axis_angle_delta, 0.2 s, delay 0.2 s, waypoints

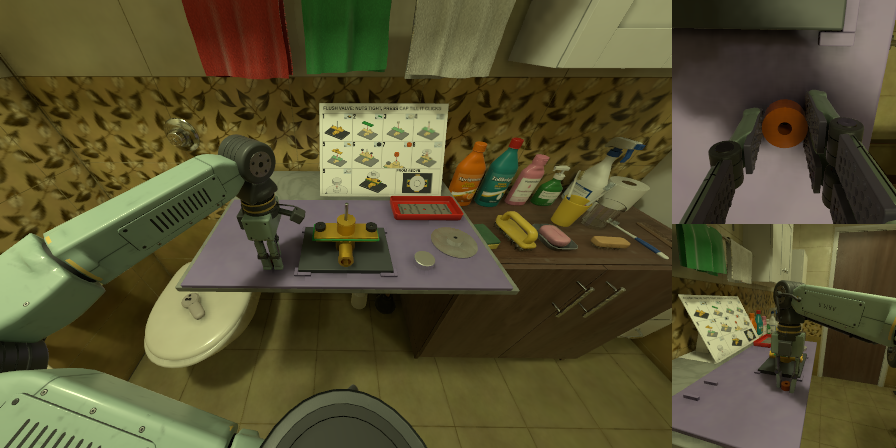R 586 179 33, 0 0 -100, -100 -7 0, 28. Base. Camera 241 6 438, 76 6 -65, 7 -100 0

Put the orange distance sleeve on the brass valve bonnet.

position: 0.1 -0.2 7.2; rotation: -0.62 -0.47 -0.63 0.1; gripper: 1.3
